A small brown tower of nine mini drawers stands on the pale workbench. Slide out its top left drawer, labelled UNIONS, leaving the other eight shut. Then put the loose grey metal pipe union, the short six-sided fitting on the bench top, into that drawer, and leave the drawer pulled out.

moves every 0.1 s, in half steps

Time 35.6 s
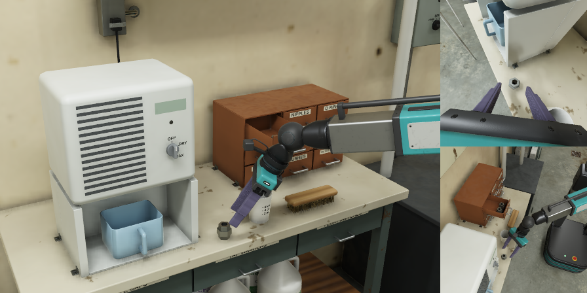C524 R509687555449586504508500600068e567621542

R475530504500498500500
R472538505
R475542504
R482540502
R487534501
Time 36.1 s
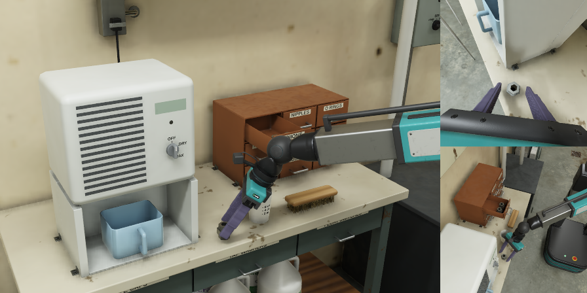C524 R503697556449586504507500600068e561629544

R493528500500500500460
R497518500500500500460
R498508499500500500460
hold
R500500500
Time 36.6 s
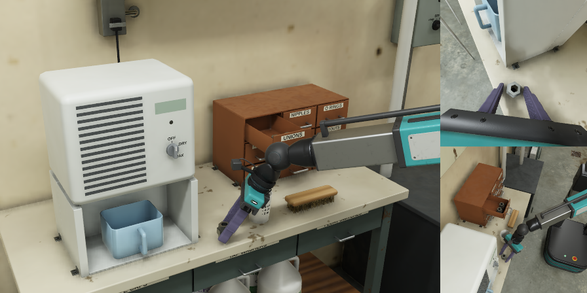C524 R502701556449586504507500600045e559633544

R500500500500500500460
R500500500500500500490
R500500500500500500490
R500500500500500500490
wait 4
R499482502
R501462506500502500500
R506438516500506500500
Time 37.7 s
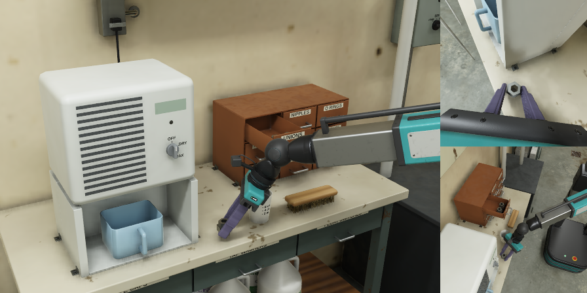C524 R502697557449586504508500600040e559630545

R512422528500512500500
R517412546500518500500
R520414558502524501500
R523416565502528501500
R524416563500528500500
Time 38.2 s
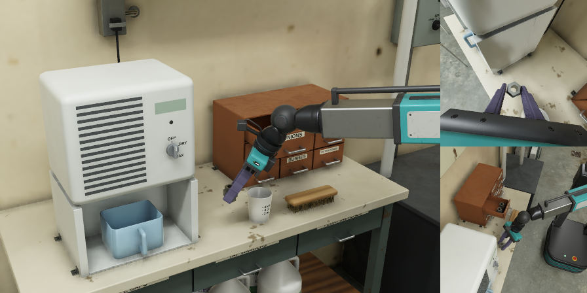C524 R507675569451586513525500597040e563611549

R523414565500526500500
R523414565500526500500
R524416563500526500500
R525416564500528500500
R529420567502530501500
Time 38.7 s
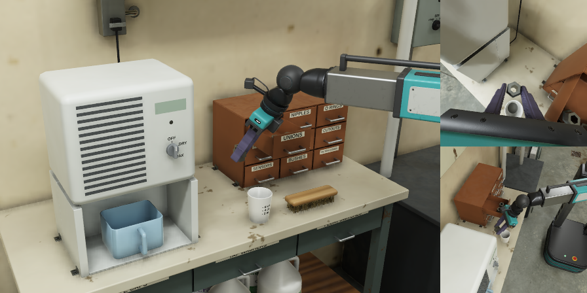C524 R513653586456586524548500587040e566592557

R535426571502530501500
R543436577500532500500
R551446580500534500500
R560460582501534498500
R566474581501534498500
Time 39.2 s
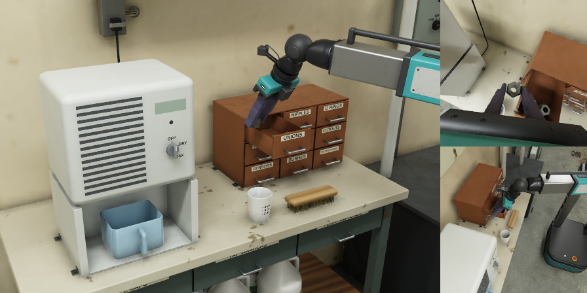C524 R526637607465586536572500569040e571578568

R568488577502534501500
R564498569502530501500
R550502550501522498500
R535504534501516498500
R517504517
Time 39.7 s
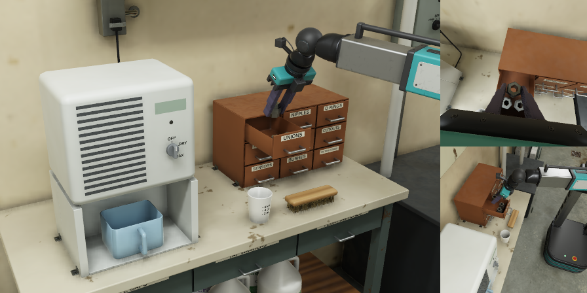C524 R540636623475586544587500550040e578578577

R507500507500504500500
R503498502
R500498500500500500500
hold
hold
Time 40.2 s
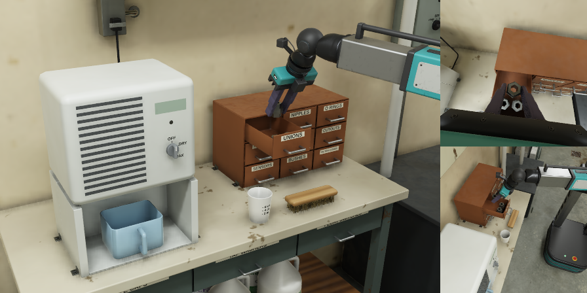C524 R541636624475586544587500548040e578578577

R499512502
R495526507
R494544513
R491556516
R491558516
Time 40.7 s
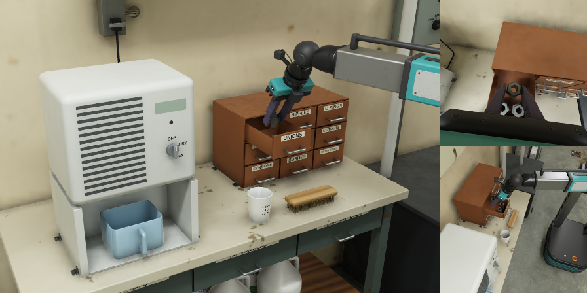C524 R540645626475586544587500548040e577585580

R492554511500498500500
R495548507
R497542505
R498530503
R499522502500500500514
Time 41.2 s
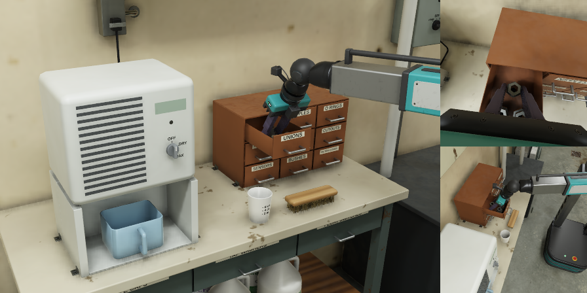C524 R539658629475586544587500549040e576596582

R500512500
hold
hold
hold
hold
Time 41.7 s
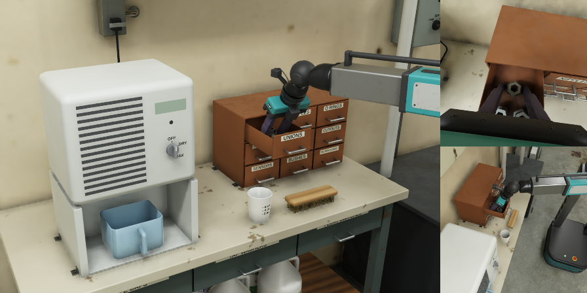C524 R539659629475586544587500549054e576597582

hold
hold
R501486496
R503468492
R506446487
R510432483
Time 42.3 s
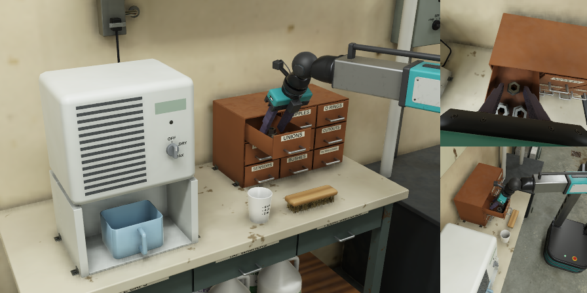C524 R540651627475586544587500549054e576592580

R516422474
R517416468500500500540
R520412465500500500540
R522414462500500500540
R522420462500500500540
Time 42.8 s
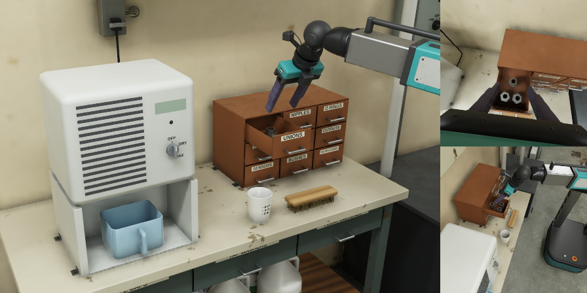C524 R545630619475586544587500549077e582573572

R520430465500500500523
R514448473
R510466483
R504482491
hold
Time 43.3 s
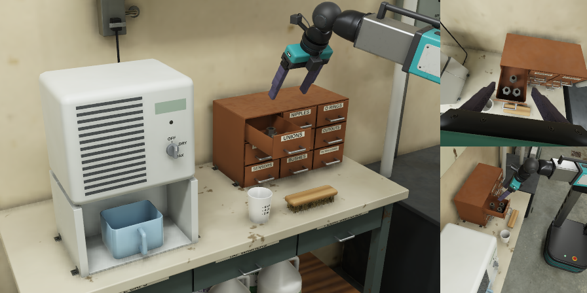C524 R548618612475586544587500549100e585563567

hold
hold
hold
hold
hold
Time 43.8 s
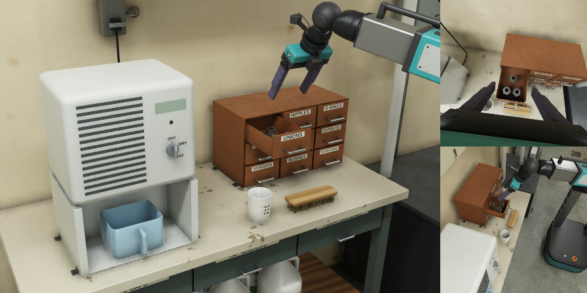C524 R548618612475586544587500549100e585562567

hold
hold
hold
hold
hold
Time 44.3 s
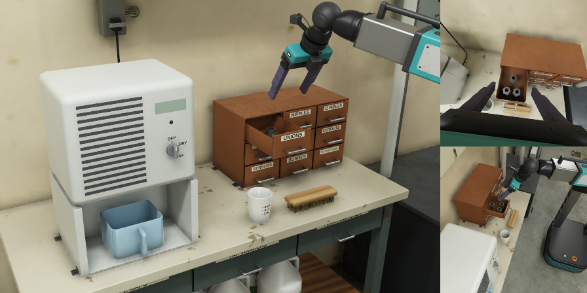C524 R548618612475586544587500549100e585562567

done
